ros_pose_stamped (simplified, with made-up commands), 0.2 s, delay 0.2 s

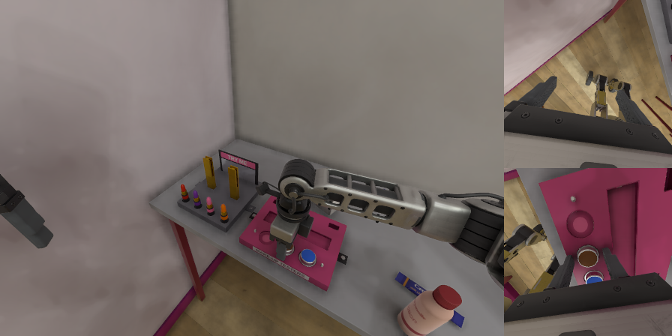R 409 -130 36, 0 -1 -100, 79 -61 0, 54. L 320 310 253, 0 0 -100, 8 -100 0, 110. Base. Camera 126 -10 493, 79 -9 -60, -12 -99 0
right_pose: {position: {x: 0.4092, y: -0.1299, z: 0.0359}, orientation: {x: 0.898, y: 0.439, z: -0.002, w: 0.002}}
right_gripper: {position: 0.0540}
left_pose: {position: {x: 0.3200, y: 0.3098, z: 0.2533}, orientation: {x: -0.999, y: -0.042, z: 0.000, w: 0.000}}
left_gripper: {position: 0.1100}
base: {forward: 0.0000, left: 0.0000, turn_left: 0.000}

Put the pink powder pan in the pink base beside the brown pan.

right_pose: {position: {x: 0.4065, y: -0.1344, z: 0.0971}, orientation: {x: 0.898, y: 0.439, z: -0.002, w: 0.002}}
left_pose: {position: {x: 0.3198, y: 0.3097, z: 0.2534}, orientation: {x: -0.999, y: -0.041, z: 0.000, w: 0.000}}
base: {forward: -0.0001, left: 0.0000, turn_left: 0.000}
